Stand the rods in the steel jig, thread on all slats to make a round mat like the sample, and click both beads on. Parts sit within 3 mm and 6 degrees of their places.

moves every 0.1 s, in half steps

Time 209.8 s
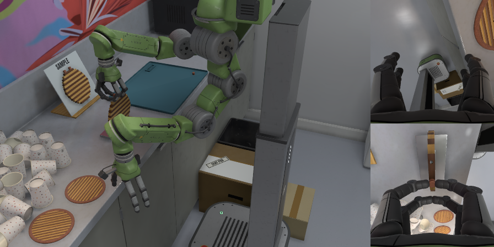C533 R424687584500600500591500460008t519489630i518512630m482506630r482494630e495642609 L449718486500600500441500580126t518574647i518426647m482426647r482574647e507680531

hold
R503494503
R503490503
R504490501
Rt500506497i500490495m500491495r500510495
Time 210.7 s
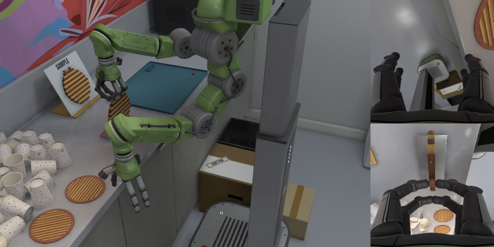C533 R424686584500600500592500460009t519488631i518513631m482506630r482494630e495641609 L449718486500600500441500580126t518574647i518426647m482426647r482574647e507680531

R501504502t500503498i500496498m500496498r500504498
R504504501t500501499i500498499m500499499r500501499
Rt500499500i500501500m500501500r500499500
Ri500501500m500501500r500499500
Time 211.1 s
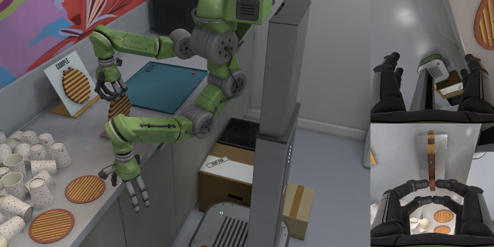C533 R424687584500600500591500460011t519487631i518514631m482507630r482493631e495642609 L449718486500600500441500580126t518574647i518426647m482426647r482574647e507680531

Rt500498500i500502500m500502500r500498500
Rt500497500i500502500m500502500r500498500
Rt500494500i500506500m500507500r500493500
Rm500510500r500491500
Rt500498500i500502500r500492500
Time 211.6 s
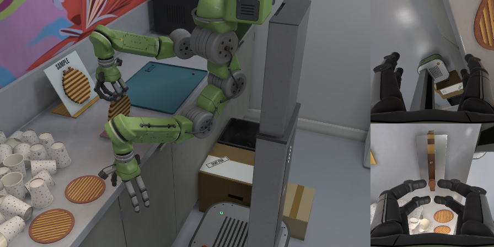C533 R424687584500600500591500460021t519482631i518519631m482513630r482487631e495642609 L449718486500600500441500580126t518574647i518426647m482426647r482574647e507680531

hold
hold
Rr500499500
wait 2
R503494503
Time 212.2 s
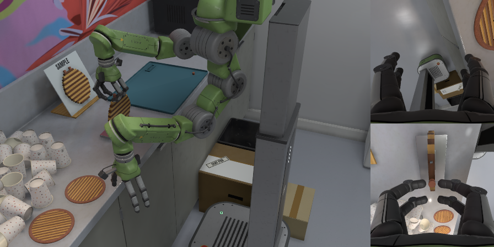C533 R424687584500600500591500460020t519482631i518518631m482518630r482483631e495642609 L449718486500600500441500580126t518574647i518426647m482426647r482574647e507680531

R507476512
R514460526
R528466557
R542484590
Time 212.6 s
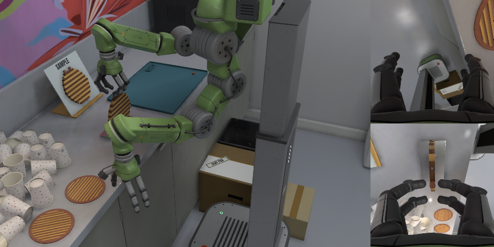C533 R426681590500600500592500460020t519482631i518518631m482518630r482483631e498640612 L449718486500600500441500580126t518574647i518426647m482426647r482574647e507680531

R552496609
R551500611
R549508610
R548518608503500497500
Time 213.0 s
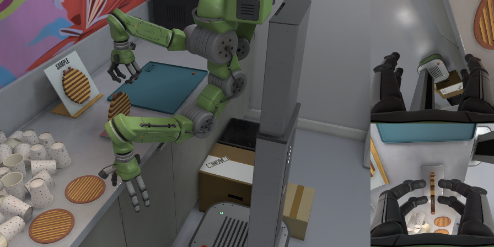C533 R436681612499600500591501460020t519482631i518518631m482518630r482482631e509643624 L449718486500600500441500580126t518574647i518426647m482426647r482574647e507680531

R546528605505500497500
R546534605505500497500
R546536605505500497500
R546534605505500497500
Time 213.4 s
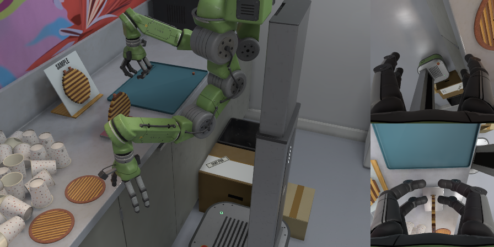C533 R445688633501600502591500460020t519482631i518518631m482518630r482482631e519648632 L449718486500600500441500580126t518574647i518426647m482426647r482574647e507680531

R546534605505500497500e533530532
R547536604505500497500e529534531
R549536602505500497500
R552532599505500497500
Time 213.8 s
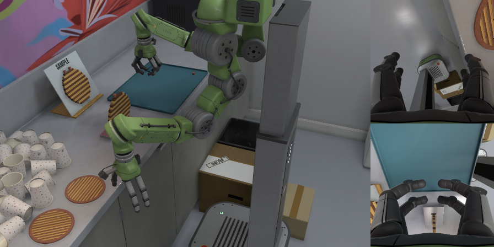C533 R455695654502600505591500460020t519482631i518518631m482518630r482482631e526654638 L449718486500600500441500580126t518574647i518426647m482426647r482574647e507680531

R559532596
R564534594504500499500
R569532591505500497500
R574532586505500497500
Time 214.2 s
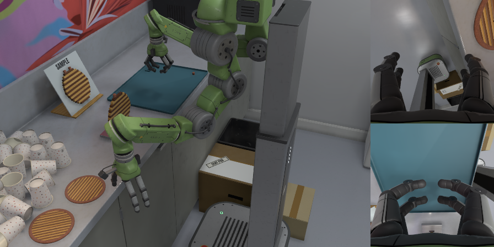C533 R467702674503600507592500460020t519482631i518518631m482518630r482482631e535659642 L449718486500600500441500580126t518574647i518426647m482426647r482574647e507680531

R577530583505500497500
R580532581
R580532581504500499500
R580532581505500497500
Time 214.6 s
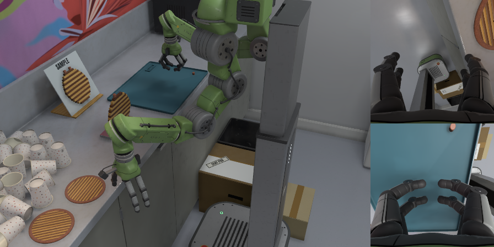C533 R483708691504600509592500460020t519482631i518518631m482518630r482482631e543663644 L449718486500600500441500580126t518574647i518426647m482426647r482574647e507680531

R580530581505500497500
R580532581505500497500
R576536578504500499500
R571538575504500499500
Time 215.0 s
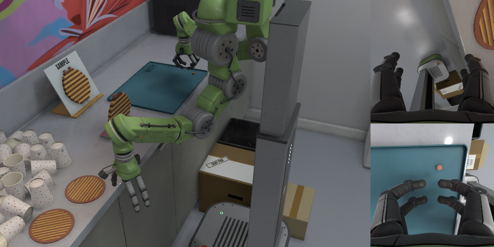C533 R499715707505599511592500460020t519482631i518518631m482518630r482482631e548666645 L449718486500600500441500580126t518574647i518426647m482426647r482574647e507680531

R554538560504502499500
R536536543
R519524524502500499500
hold
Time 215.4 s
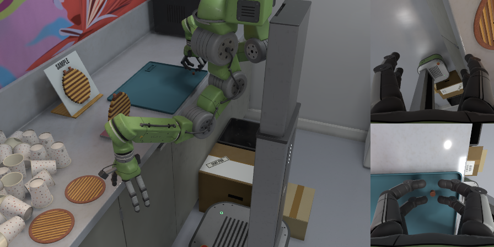C533 R508722717506599512591500459020t519482631i518518631m482518630r482482631e549669648 L449718486500600500441500580126t518574647i518426647m482426647r482574647e507680531

hold
hold
hold
hold
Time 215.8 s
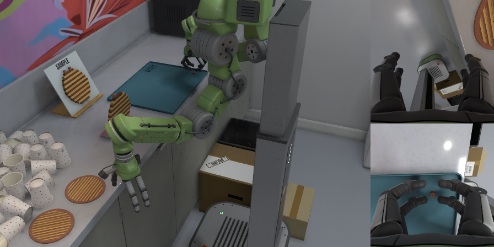C533 R508722717506599513591500459020t519482631i518518631m482518630r482482631e549669647 L449718486500600500441500580126t518574647i518426647m482426647r482574647e507680531

R501500498
hold
hold
hold
R502508499
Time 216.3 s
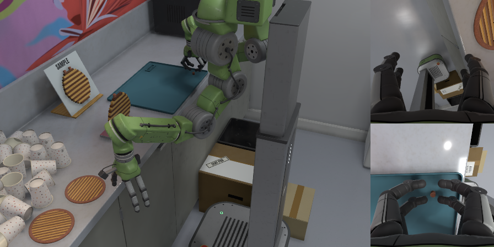C533 R507723717506599513591500459020t519482631i518518631m482518630r482482631e549669647 L449718486500600500441500580126t518574647i518426647m482426647r482574647e507680531

R504516499
R504520499
R504516501
R502510499
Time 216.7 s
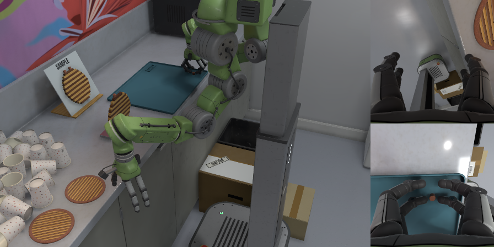C533 R508727717506599513591499459020t519482631i518518631m482518630r482482631e550671647 L449718486500600500441500580126t518574647i518426647m482426647r482574647e507680531

hold
hold
R502500501t500503500i500497500m500497500r500503500
Rt500505500i500495500m500495500r500505500
Rt500505500i500494500r500505500
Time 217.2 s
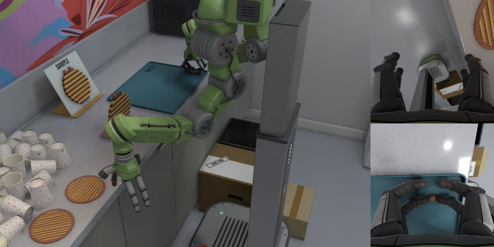C533 R508727717506599513591500459014t519485631i518515631m482515630r482485631e550671647 L449718486500600500441500580126t518574647i518426647m482426647r482574647e507680531

Rt500504500i500494500m500495500r500505500
Rt500503500i500494500m500495500r500505500
Rt500503500i500494500m500501500r500500499
Rt500504499i500494499m500501499r500500499
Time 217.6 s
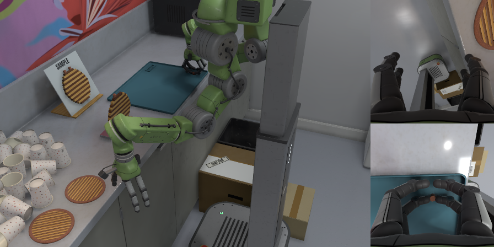C533 R508727717506599513591500459003t519489631i518509631m482514631r482487631e550671647 L449718486500600500441500580126t518574647i518426647m482426647r482574647e507680531

Rt500504499i500495499m500501499
Rt500504500
Rt500504500i500498500
Rt500504500
Rt500500499i500497498m500497499r500503499
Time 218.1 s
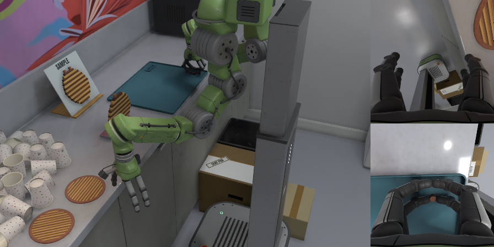C533 R508727717506599513591500459000t519494631i518506631m482514631r482487631e550671647 L449718486500600500441500580126t518574647i518426647m482426647r482574647e507680531

Rt500500498i500496497
Rt500501498i500495497m500495498r500504498
Rm500496499
Rr500504499
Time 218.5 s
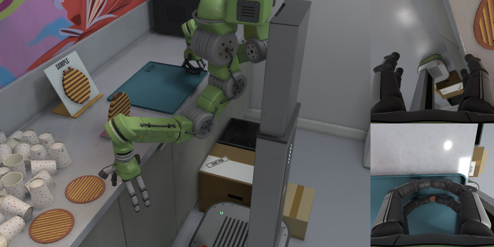C533 R508727717506599513591500459000t519492630i518505630m482513630r482488630e550671647 L449718486500600500441500580126t518574647i518426647m482426647r482574647e507680531

hold
hold
R502494499
R499472496
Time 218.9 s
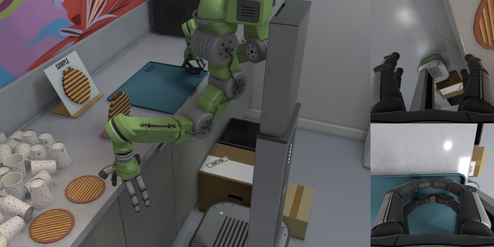C533 R508726717506599513591500459000t519492630i518505630m482513631r482488631e550671647 L449718486500600500441500580126t518574647i518426647m482426647r482574647e507680531

R490450489
R468444467
R443452441
R429460425
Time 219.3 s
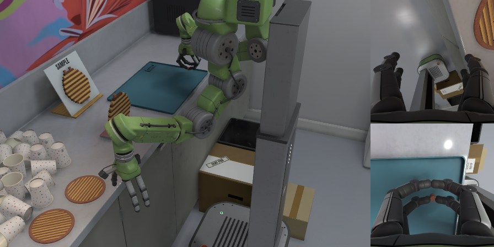C533 R499716708506599514591500459000t519492630i518505630m482513631r482488631e548668646 L449718486500600500441500580126t518574647i518426647m482426647r482574647e507680531

R425466422t500501499
R425466422
R425466422
R425466422i500497499
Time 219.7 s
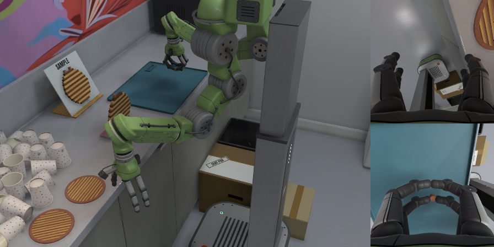C533 R483709692506599514591500459000t519492630i518505630m482513631r482488631e544664644 L449718486500600500441500580126t518574647i518426647m482426647r482574647e507680531

R425468422
R428466421e453492496 Le500498500
R428464421
R430464419i500498498
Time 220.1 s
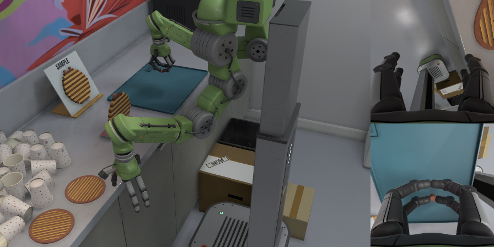C533 R468702676507599514591500459000t519492630i518505631m482513631r482488631e535662642 L449718486500600500441500580126t518574647i518426647m482426647r482574647e507680531

R433464416
R436464413
R441464412
R443464410
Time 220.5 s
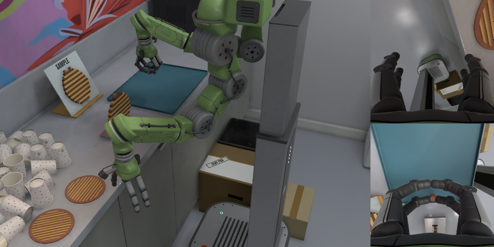C533 R454695658507599514591500459000t519492630i518505630m482513631r482488631e524656639 L449718486500600500441500580126t518574647i518426647m482426647r482574647e507680531

R445464411
R445464411e450458470
R445464411e450452468
R446464409e449452466 Le500498500
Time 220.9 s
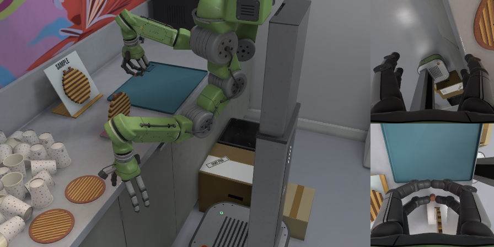C533 R442687639507599514591499459000t519492630i518505630m482513631r482488631e514647633 L449718486500600500441500580126t518574647i518426647m482426647r482574647e507679531

R450466408
R464466403
R480472404
R503482420
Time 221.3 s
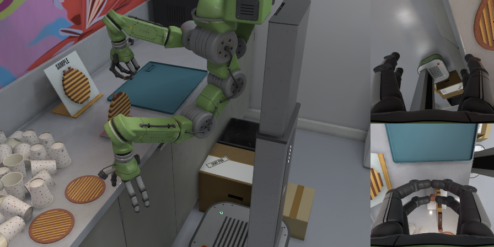C533 R435681619507599514591499459000t519492630i518505630m482513631r482488631e505639624 L449718486500600500441500580126t518574647i518426647m482426647r482574647e507679531

R519490443
R520496470
hold
hold
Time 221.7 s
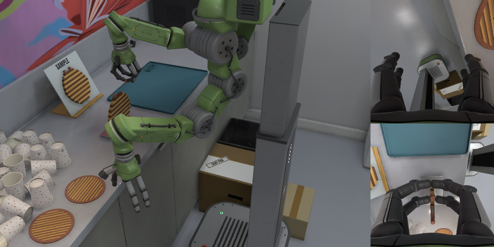C533 R437681613506599513591500459000t519492630i518505630m482513631r482488631e506639621 L449718486500600500441500580126t518574647i518426647m482426647r482574647e507679531

R501500502
hold
hold
hold
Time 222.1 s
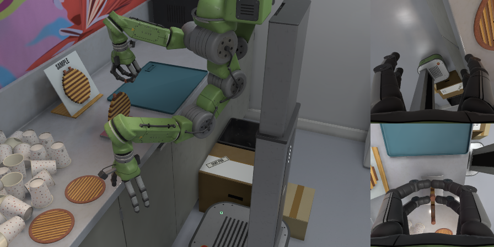C533 R437681613506599513591500459000t519492630i518505630m482513631r482488631e506639621 L449718486500600500441500580126t518574647i518426647m482426647r482574647e507679531

R506498502
hold
hold
hold
hold
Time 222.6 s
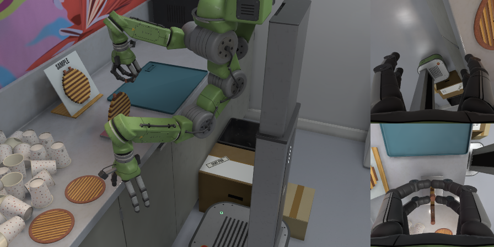C533 R437681613506599513591500459000t519492630i518505630m482513631r482488631e507639621 L449718486500600500441500580126t518574647i518426647m482426647r482574647e507679531

R494498478
R483498456
R478496449
R481498456
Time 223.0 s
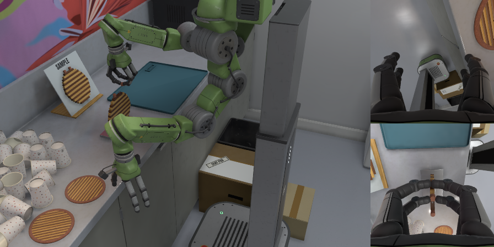C533 R434681605507599513591499459000t519492630i518505630m482513631r482488631e502638617 L449718486500600500441500580126t518574647i518426647m482426647r482574647e507679531

R488500468
R494504478
R499506489
R501508496e497500497 Le498502499
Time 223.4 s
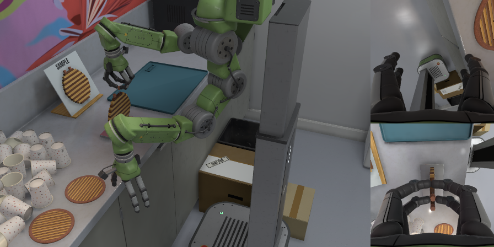C533 R432682601506599513591500459000t519492630i518505630m482513631r482488631e500638614 L449718486500600500441500580126t518574647i518426647m482426647r482574647e507679531

R502508499
R502510499
R502512501
R501510502t500501499
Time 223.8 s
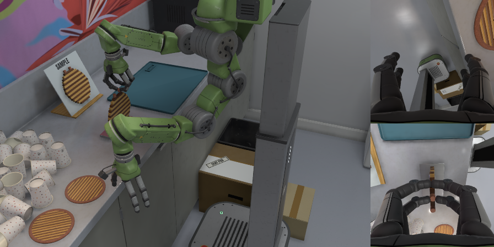C533 R431684601506599513591500460000t519492630i518505630m482513631r482488631e500639614 L449718486500600500441500580126t518574647i518426647m482426647r482574647e507680531

hold
hold
Ri500498499
hold
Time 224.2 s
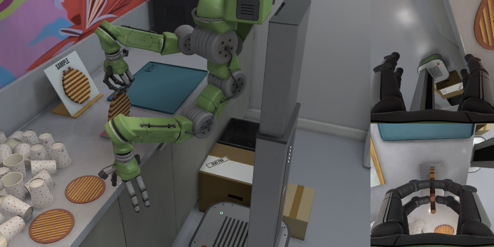C533 R431685601506599513591500459000t519492630i518505630m482513631r482488631e500640614 L449718486500600500441500580126t518574647i518426647m482426647r482574647e507680531

hold
R504504501
R504506501
R504506501t500498500i500502500m500499499r500501499
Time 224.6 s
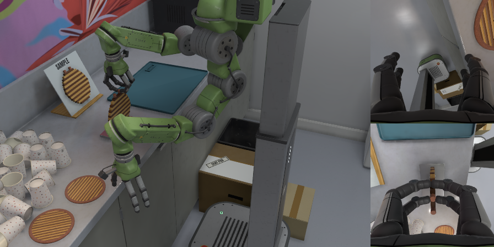C533 R431686601506599513591500459000t519492630i518505630m482513631r482488631e500641614 L449718486500600500441500580126t518574647i518426647m482426647r482574647e507680531

Rt500493500i500509500m500502499r500497499
Rt500489501i500514500m500504500r500494500
Ri500512501m500505501r500494501
Rm500504501
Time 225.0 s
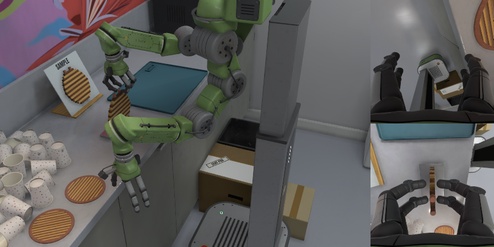C533 R431686601506599513591500459019t519481631i518517630m482517631r482483631e500641614 L449718486500600500441500580126t518574647i518426647m482426647r482574647e507680531

Rt500499499m500502500r500498500
Rt499501500
hold
Ri500499500
R504496501
R504494501495500503500
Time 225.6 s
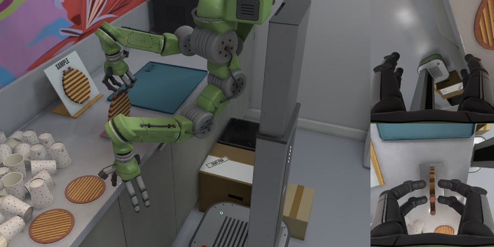C533 R431686601506599513591500460020t518482631i518518631m482518630r482482630e500641614 L449718486500600500441500580126t518574647i518426647m482426647r482574647e507680531

R503490503493500504500
R503488503491500504500
R505488503491500504500
R505488503491500504500
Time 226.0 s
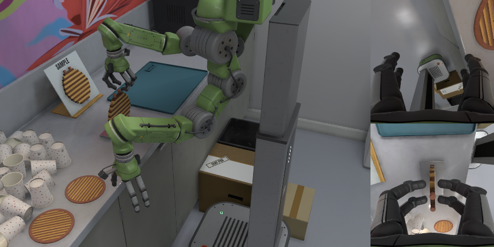C533 R431684601503600506591500460020t518482631i518518631m482518630r482482630e501642616 L449718486500600500441500580126t518574647i518426647m482426647r482574647e507680531

R503490503493500504500
R504494501495500503500
R504496501
hold
Rt500503500i500497500m500497500r500503500
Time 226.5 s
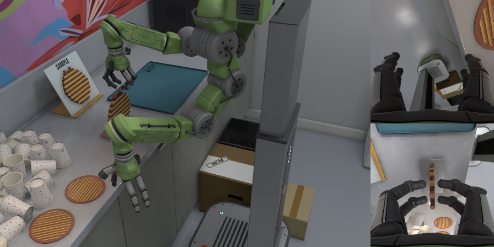C533 R432683601501600504591500460020t518482631i518518631m482518630r482482630e502643617 L449718486500600500441500580126t518574647i518426647m482426647r482574647e507680531

Rt500505500i500495500m500495500r500505500
Ri500495500
Rt500504500i500495500m500495500r500505500
Rt500503500i500495500m500495500r500505500
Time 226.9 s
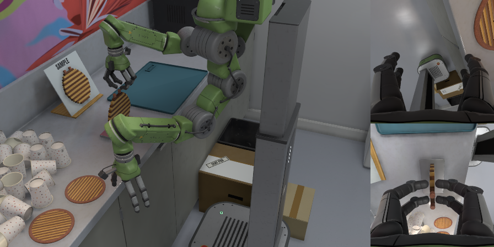C533 R432683601502600504591500460010t518487631i518513631m482513630r482487630e502643617 L449718486500600500441500580126t518574647i518426647m482426647r482574647e507680531

Rt500503500i500495500m500495500r500505500
Rt500504500i500495500m500495500r500505500
Rt500504500i500495500m500495500r500505500
Rt501504500i500496500m500495500r500505500
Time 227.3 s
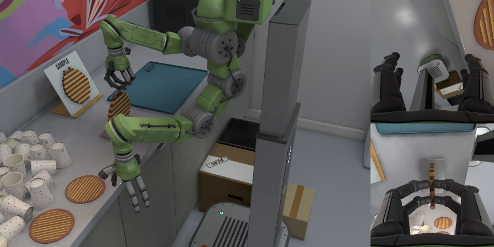C533 R432683601502600504591500460000t518491631i518507631m482508631r482492631e502643617 L449718486500600500441500580126t518574647i518426647m482426647r482574647e507680531

Rt501505500i500497500
Rt500501498i500497498m500497498r500503498
Rt500502497i500495497m500496497r500505497
Rt500502497m500495497
Rt500503499i500495498
R502500501
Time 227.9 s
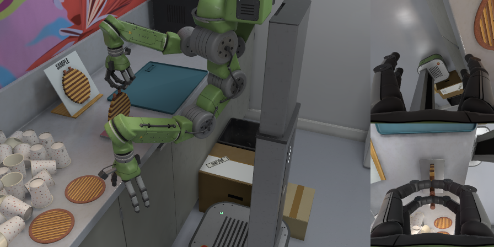C533 R432683601502600504591500460000t519493630i518505630m482506631r482494631e502643617 L449718486500600500441500580126t518574647i518426647m482426647r482574647e507680531

R504506501
R503514503
R505520503i500496498m500496498r500504498
R505524503
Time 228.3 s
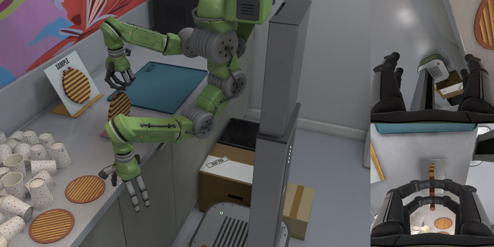C533 R432684601501600503591501460000t518493631i518505631m482506630r482494630e502644617 L449718486500600500441500580126t518574647i518426647m482426647r482574647e507680531

R505530503t500502498m500497499r500503499
R505536505i500497498
R505542505
R507546506
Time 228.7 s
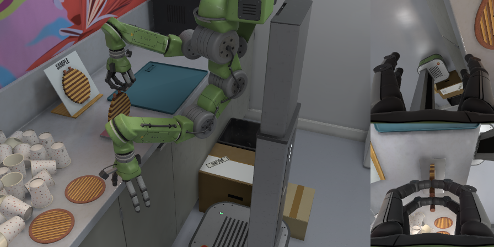C533 R432685601499600502591502460000t518493631i518505631m482506627r482493627e503647618 L450718486500600500441500580126t518574647i518426647m482426647r482574647e507680531

R507546506t500502499
Rm500497503
Rt500501499
hold
R505540505506500491500
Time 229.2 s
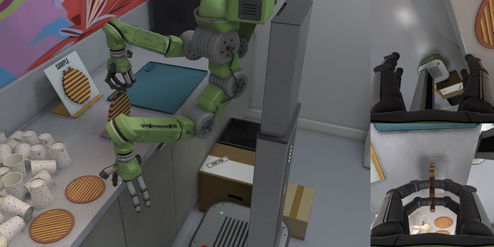C533 R432686601498600501591502460000t518492631i518505631m482507625r482493625e503647618 L450718486500600500441500580126t518574647i518426647m482426647r482574647e507680531

R505526503511500490500i500498498
R504508501516500488500
R502494501518500488500
R500484500517500490500
